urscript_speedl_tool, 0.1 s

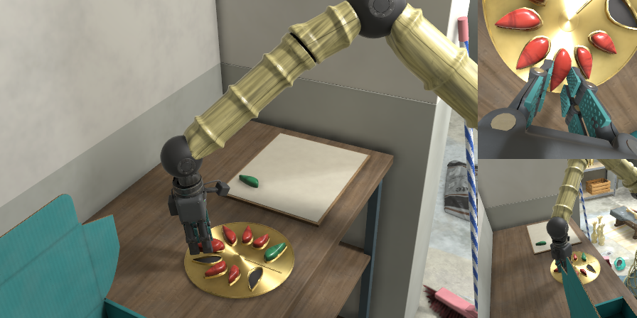R -132 832 965, 7 100 1, 3 0 -100, 23. Camera 896, -3 54 84, 100 6 0

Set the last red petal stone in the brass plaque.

speedl(in_tool([-0.008, 0.010, 0.017, 0.04, 0.02, -0.11]), a=5)
rq_move(226)
